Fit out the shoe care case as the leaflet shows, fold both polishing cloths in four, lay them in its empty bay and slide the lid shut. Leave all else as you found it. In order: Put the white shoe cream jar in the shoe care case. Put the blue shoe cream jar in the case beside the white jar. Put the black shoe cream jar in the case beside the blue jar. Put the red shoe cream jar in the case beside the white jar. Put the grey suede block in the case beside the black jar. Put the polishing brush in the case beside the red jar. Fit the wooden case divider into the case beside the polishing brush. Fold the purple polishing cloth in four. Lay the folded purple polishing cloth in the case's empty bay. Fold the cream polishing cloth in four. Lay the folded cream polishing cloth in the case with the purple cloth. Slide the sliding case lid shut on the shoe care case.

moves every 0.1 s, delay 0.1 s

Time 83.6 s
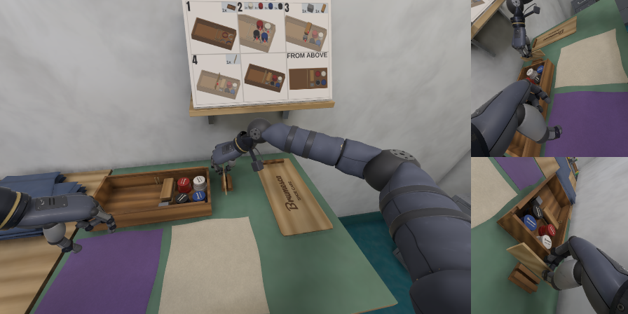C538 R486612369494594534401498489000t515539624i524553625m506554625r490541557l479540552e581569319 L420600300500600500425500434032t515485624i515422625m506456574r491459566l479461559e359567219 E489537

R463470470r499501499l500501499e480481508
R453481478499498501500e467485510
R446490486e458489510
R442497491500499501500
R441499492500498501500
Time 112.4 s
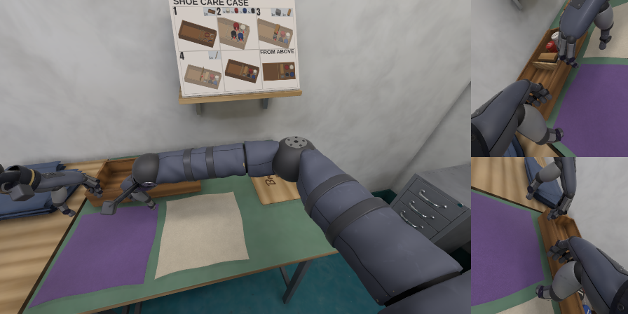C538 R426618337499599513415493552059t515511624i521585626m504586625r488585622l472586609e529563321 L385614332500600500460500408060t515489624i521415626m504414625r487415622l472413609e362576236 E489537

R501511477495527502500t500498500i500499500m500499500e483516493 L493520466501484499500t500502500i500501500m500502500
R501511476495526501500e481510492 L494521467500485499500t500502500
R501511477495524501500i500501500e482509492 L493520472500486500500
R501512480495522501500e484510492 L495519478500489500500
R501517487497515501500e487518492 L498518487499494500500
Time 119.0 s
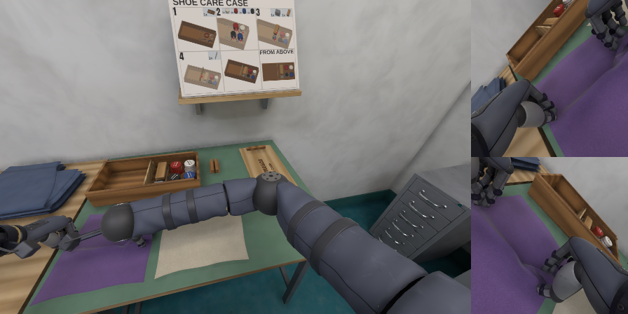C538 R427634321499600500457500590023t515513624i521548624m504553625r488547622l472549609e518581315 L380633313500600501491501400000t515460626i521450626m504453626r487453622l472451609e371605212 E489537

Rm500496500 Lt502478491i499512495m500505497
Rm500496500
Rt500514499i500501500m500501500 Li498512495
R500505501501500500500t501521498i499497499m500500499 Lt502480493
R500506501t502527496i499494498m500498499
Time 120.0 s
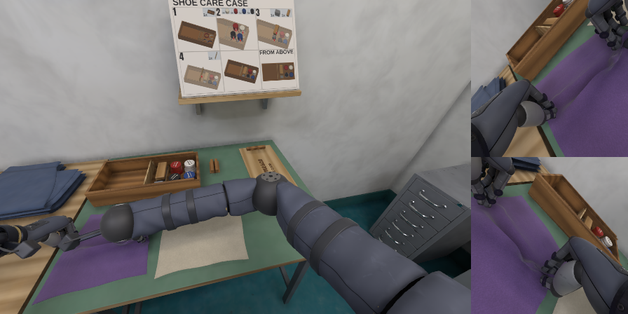C538 R427634321499600500457499590003t514528623i520546624m504547625r488547622l472549609e517582315 L380634313500600501491501400000t514455625i521449626m504454625r487453622l472451609e371605212 E489537

hold
Rt503516496
hold
L499500501t503482493
L499495501t502494497i500502499m500494500r499491501l498492502
L501490501t501517501i501483502m499474504r498477502l498481503
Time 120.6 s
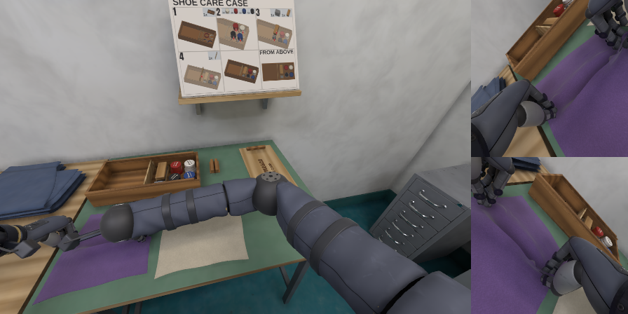C538 R427634321499600500457499590000t514530624i519545624m505546624r488547622l472549609e518581315 L380633313500600501491501400000t514455625i521448626m504454625r487453622l472451609e371605212 E489537

L507491501t500533501i500471500m499467501r498466500l499470501
L512496501499501500500t501529501i500472499m501471500r501476499l502472498
L509500501t500522499i499483498m501486498r502489498
Li499493499m501493499r502493499l502491498
L500501501500500500500
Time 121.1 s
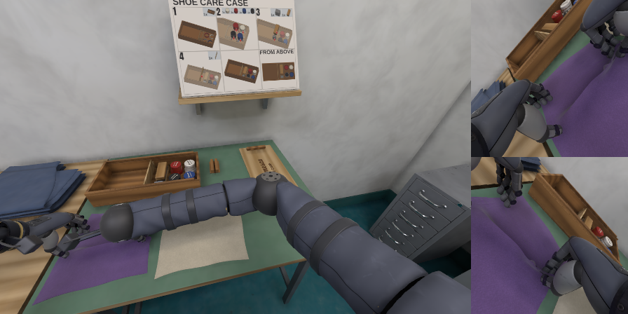C538 R427634321499600500457500590000t514530624i519545624m505546624r488547622l472549609e518581315 L384630313500600500490500400054t515487625i521418626m504418626r487420622l472415610e370604213 E489537

hold
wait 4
L499502501
hold
hold
hold
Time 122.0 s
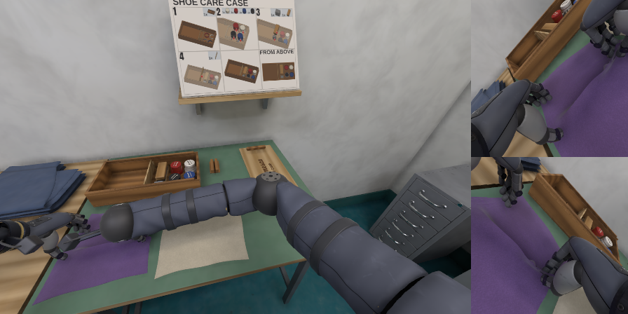C538 R427634321499600500457500590000t514530624i519545624m505546624r488547622l472549609e518581315 L383630313500600500490500400060t515490625i521416626m504416626r488415622l473413609e370604213 E489537

L500504501
L500508501
L500508500
hold
L499502501
L499503501
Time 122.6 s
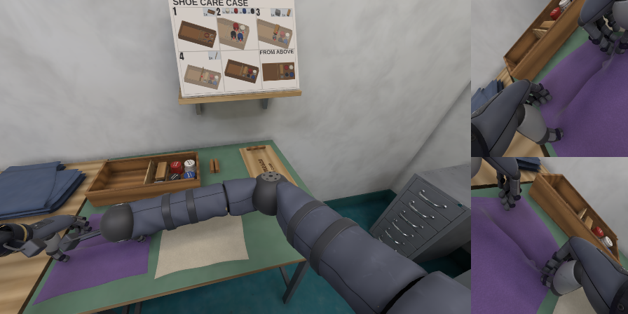C538 R427634321499600500457500590000t514530624i519545624m505546624r488547622l472549609e518581315 L384633313500600500490500400060t515490625i521416626m504416626r488415622l473413609e371605213 E489537

L500503501t500495500i500504500m500505500r500505500l500505500
L500502501
Lt500495500i500504500m500505500r500505500l500505500
L499503501t500496500i500505500m500505500r500505500l500505500
L499504501t500496500i500505500m500505500r500505500l500505500
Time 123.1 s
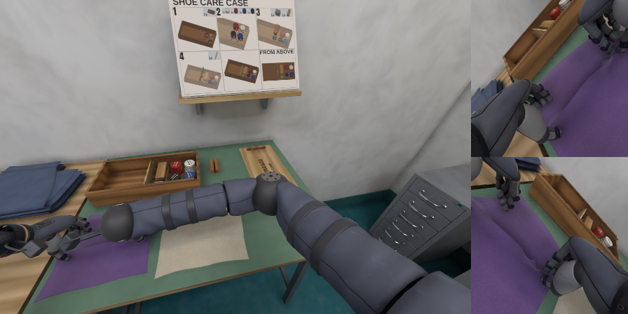C538 R427634321499600500457500590000t514530624i519545624m505546624r488547622l472549609e518581315 L384633313500600500490500400051t515486625i521420626m504421626r488420622l473418609e371605213 E489537

Lt500496500i500506500m500505500r500505500l500505500
L500505500t500496500i500506500m500505500r500506500l500505500
L499506500t500495500i500507500m500505500r500506500l500505500
Lt500495500i500507500m500505500r500506500l500505500
L499506501t500494500i500507500m500505500r500506500l500505500
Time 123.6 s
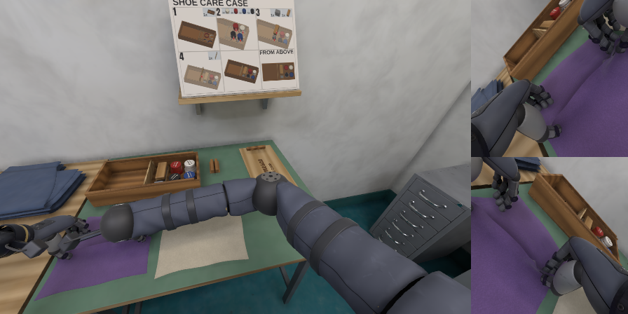C538 R427634321499600500457499590000t514530624i519546624m505546625r488547622l472549609e517582315 L383634313500600501490501400040t515483625i521428626m504428625r488428622l473426609e371605213 E489537

Lt500494500i500507500m500505500r500506500l500505500
Lt501494500i500507500m500505500r500506500l500505500
Lt501493500i500507500m500505500r500506500l500505500
Lt501493500i500508500m500505500r500506500l500505500
Lt500492499i500508499m500505500r500506500l500505500
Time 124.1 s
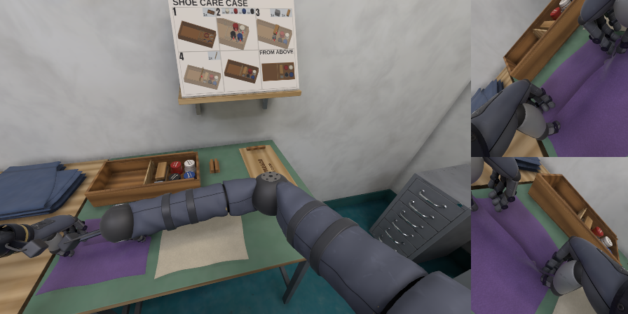C538 R427634321499600500457499590000t514530624i519546624m505546625r488547622l472549609e517582315 L383633314500600501490501400025t515476625i521437626m504436625r488438622l472434609e371605213 E489537

Lt500493499i500509499m500505500r500506500l500505500
L499507499t500493500i500508499m500505500r500506500l500505500
Lt500495500i500504500m500505500r500506499l500505500
Lt500494500i500500499m500505500r500506499l500506500
L499507500t500493500m500505500r500506500l500506500
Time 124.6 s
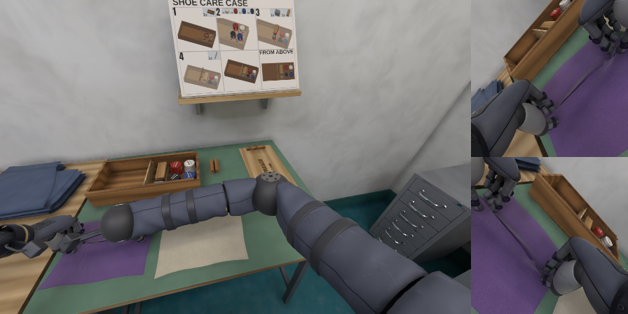C538 R427634321499600500457499590000t514531624i519546624m505546625r488547622l472549609e517582315 L383634313500600501490501400008t515468625i521447626m504444625r488447622l472442609e371605213 E489537

Lt500492500m500505500l501506500
Lt500491499m500505500l501505500
Lt501495499r500500499l500502500
Lt501488496i500504499m500503498l500502500
Lt502482494i500508498m500504498
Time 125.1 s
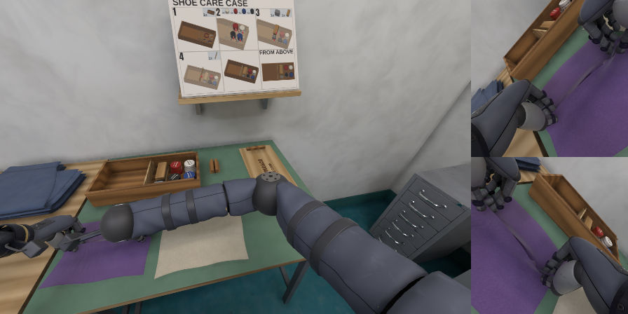C538 R427634321499600500457499590000t514531624i519546624m505546625r488547622l472549609e517582315 L383633314500600501490501400002t515464626i521445625m504449626r488453622l472450610e371605213 E489537

L499507500t502478492i499509497m501505497r500500501
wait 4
L499507500
hold
hold
R499492510 L497492509
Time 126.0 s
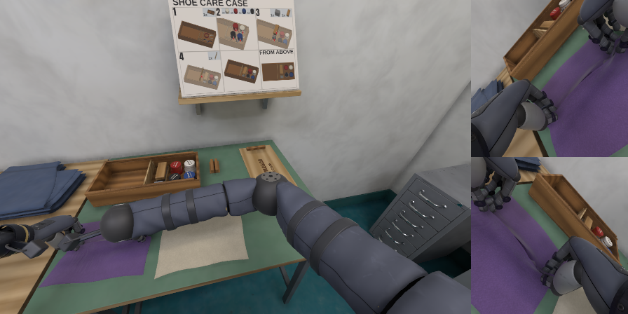C538 R427634321499600500457499590000t514531624i519546624m505546625r488547622l472549609e517582315 L383634313500600501490501400000t516461625i520447625m504448625r488453622l472451610e371605213 E489537

R497478519 L496477518
R496465528 L494464527
R496459529 L495459529
R495456530e498470503 L495456531501500500500
R494458530e497462502 L495458531
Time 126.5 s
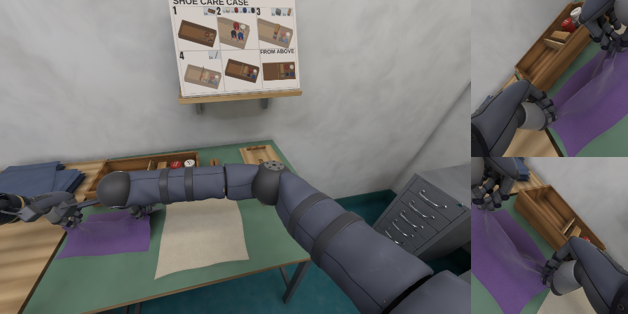C538 R425618332500600500457500590000t514531624i519546624m505546625r488547622l472549609e518575316 L381618324500600500490500400000t516460625i520446625m505449625r488453622l472451610e369602225 E489537

R495461528502500501500e496466501 L495462528502500500500
R497469520503500501500 L496469520503500501500
R500490502505500501500 L500489503505500501500
R503513485506500501500 L504513485506500501500
R504525476508500501500 L504525475508500501500
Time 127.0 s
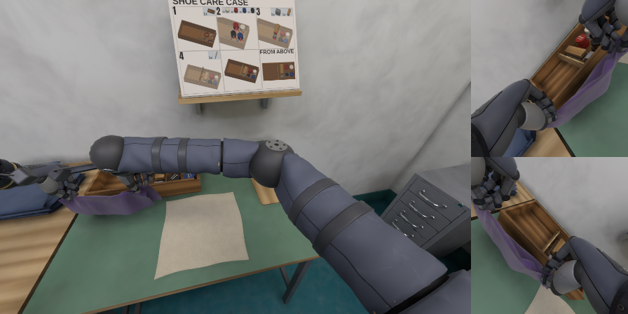C538 R424605341499600506457494590000t514531624i519546624m505546625r488547622l472549609e516562316 L380605333499600505490505401000t516460625i520446625m505449625r488453622l472451610e370598240 E489537

R504528473509500502500 L504528473509500501500
R505529472509500502500e501525499 L505529473510500502500e504514447
R506529473509500501500e499535496 L506528473510500502500e511518449
R505528473510500501500e499541493 L507528472510500502500
R505526473510500502500e497541490 L505527472509500502500
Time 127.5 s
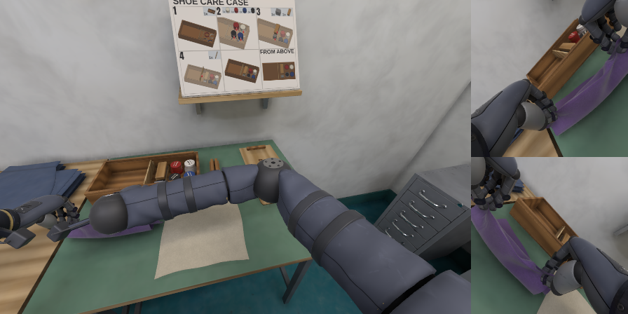C538 R426620327496597522457479588000t514531624i519546624m505546625r488547622l472549609e518573316 L382620320496597523490522403000t516460625i520446625m505449625r488453622l472451610e371605214 E489537

R505522474508500502500e497536489 L505523474507500501500
R504518477507500501500e496531488 L504518477506500501500
R504516479506500501500e497528488 L504516479506500501500
R504514481506500501500e497525488 L503515481505500501500
R502508488e498515492 L502509488503500501500
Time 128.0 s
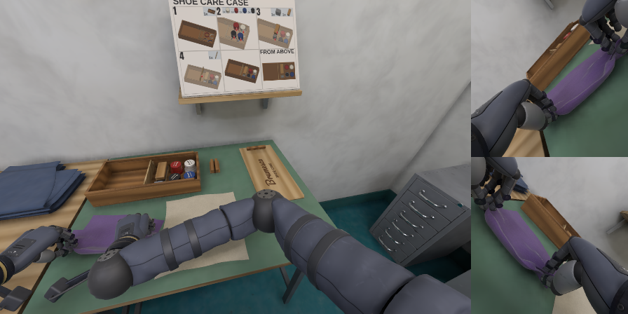C538 R428630315493593535458465584000t514531624i519546624m505546625r488547622l472549609e517592310 L385630307494593536489535407000t516460625i520446625m505449625r488453622l472451610e383614193 E489537

Re499506497 L501503495
hold
hold
hold
hold
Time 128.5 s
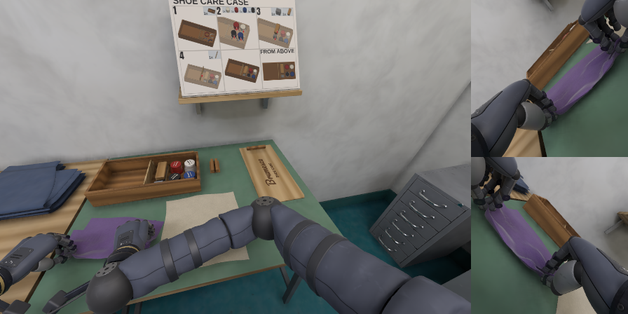C538 R429631313493593537458463583000t514531624i519546624m505546625r488547622l472549609e517595308 L385631305493592538489537408000t516460625i520446625m505449625r488453622l472451610e387616188 E489537

L501499500
L501499499
hold
hold
hold
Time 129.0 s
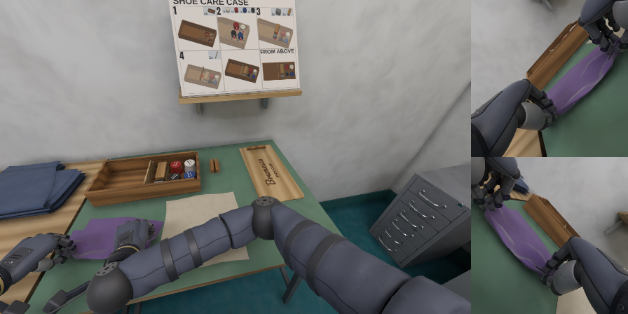C538 R429631313493593537458463583000t514531624i519546624m505546625r488547622l472549609e517595309 L385631305493592537489537408000t516460625i520446625m505449625r488453622l472451610e387616188 E489537

hold
Lt501489495i500504498m500501499r500496500l499495500
Lt500501499i501496500m499493500r500488500l499489500
Lt499510500i501490500m500489500r500484500l499481501
Lt499512500i500490500m500487500r500488500l500487500
Li500493500m500492500r500493500l501494499
Ll501498499
